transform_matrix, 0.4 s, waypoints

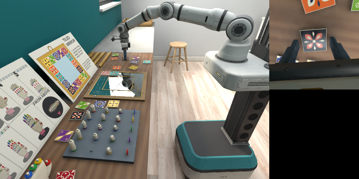R 677 -416 24, 0 0 -100, 7 -100 0, 66. Base. Camera 608 867 502, 0 -85 -53, -100 2 -3
matrix: 0.998 0.069 0.000 0.677 0.069 -0.998 0.001 -0.416 0.000 -0.001 -1.000 0.024; gripper: 0.066
base: 0.000 0.000 0.000

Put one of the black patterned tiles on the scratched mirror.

matrix: 0.998 0.066 -0.002 0.677 0.066 -0.998 0.003 -0.417 -0.001 -0.003 -1.000 0.016; gripper: 0.048
